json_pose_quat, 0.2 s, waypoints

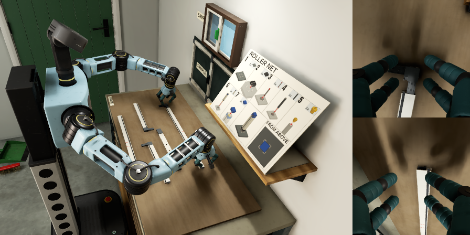R 582 -283 70, 28 30 -91, -96 8 -26, 36, tips 18 -26 131, 19 26 131, -19 27 131, -19 -26 131. L 568 268 56, -6 33 -94, 98 18 0, 33, tips 19 25 131, 19 -25 131, -19 -26 131, -19 26 131. Base. Camera 122 -1026 937, 30 74 -60, 94 -34 6
{"right": {"position": [0.582, -0.283, 0.070], "rotation": [0.209, -0.679, 0.704, 0.014], "gripper": 0.036, "thumb": [0.018, -0.026, 0.131], "index": [0.019, 0.026, 0.131], "middle": [-0.019, 0.027, 0.131], "ring": [-0.019, -0.026, 0.131]}, "left": {"position": [0.568, 0.268, 0.056], "rotation": [0.131, -0.631, -0.756, -0.111], "gripper": 0.033, "thumb": [0.019, 0.025, 0.131], "index": [0.019, -0.025, 0.131], "middle": [-0.019, -0.026, 0.131], "ring": [-0.019, 0.026, 0.131]}, "base": [0.000, 0.000, 0.000]}

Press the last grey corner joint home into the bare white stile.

{"right": {"position": [0.582, -0.283, 0.071]}, "left": {"gripper": 0.034, "ring": [-0.019, 0.025, 0.131]}}
